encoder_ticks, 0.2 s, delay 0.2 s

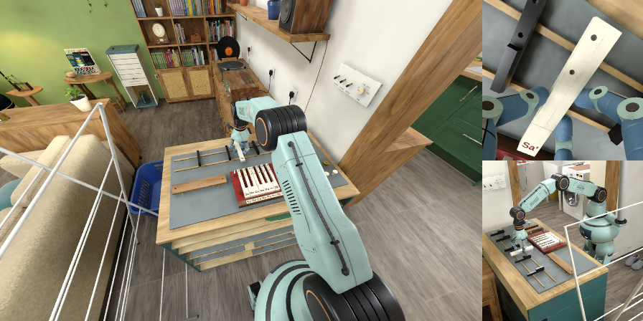R joints -3 56 58 0 61 93, 658 38 57, 1 0 -100, 1 -100 0, 27, tips 0 -24 147, 17 11 146, -17 11 146. Torso joints 317. Base. Head -14 49. Camera 45 191 687, 64 -16 -75, -25 -97 0
2010,2682,2712,2044,2745,3107,27,0,-24,147,17,11,146,-17,11,146,317,0,0,2048,1885,2603

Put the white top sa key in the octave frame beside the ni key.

2041,2543,2884,2048,2715,3074,12,0,-18,144,16,7,144,-16,6,145,317,0,0,2048,1885,2603
